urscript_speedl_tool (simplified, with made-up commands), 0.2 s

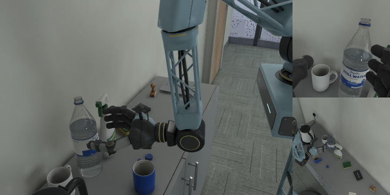R -150 461 636, -97 11 23, 22 -5 97, 108, tips 0 -67 176, 30 64 178, 0 64 178, -30 64 178. Camera 706, -1 48 88, 100 3 0

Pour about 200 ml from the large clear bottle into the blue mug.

speedl(in_tool([-0.182, 0.059, 0.041, -0.60, -0.08, 0.20]), a=5)
rq_move(74)
set_thumb([0.000, 0.000, 0.000])
set_index([0.000, 0.000, 0.000])
set_middle([0.000, 0.000, 0.000])
set_ring([0.000, 0.000, 0.000])
